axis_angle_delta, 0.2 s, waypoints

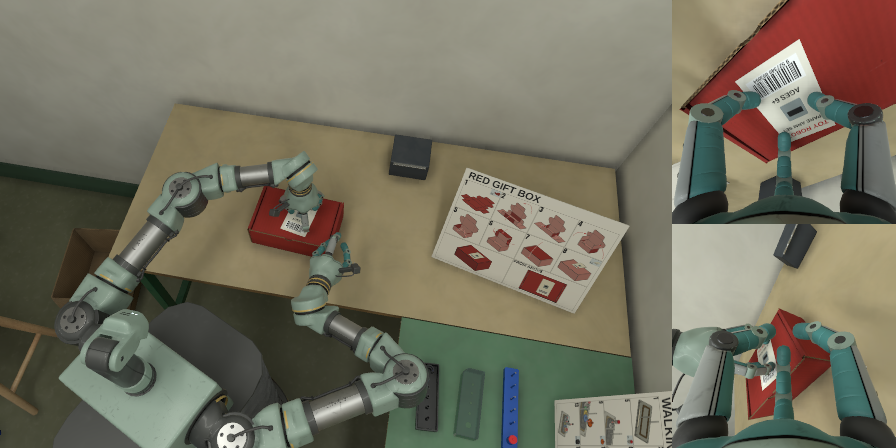R 578 -104 900, 90 28 -32, -31 -11 -95, 24, tips 0 -20 146, 18 10 147, -18 10 147. L 617 35 859, 3 1 -100, -21 98 0, 61, tips 0 39 146, 33 -19 146, -33 -19 146. Base. Camera 49 -450 2163, 40 26 -88, 56 -83 0

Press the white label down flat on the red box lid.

right position: 0.0 0.0 0.0; rotation: -0.80 0.58 0.16 0.1; gripper: 2.5; thumb: 0.0 0.0 0.0; index: 0.0 0.0 0.0; middle: 0.0 0.0 0.0
left position: 0.1 -0.3 -0.4; rotation: -0.01 0.00 1.00 4.8; gripper: 6.1; thumb: 0.0 -0.1 0.0; index: 0.0 0.0 0.0; middle: 0.0 0.0 0.0
base: 0.0 0.0 0.0
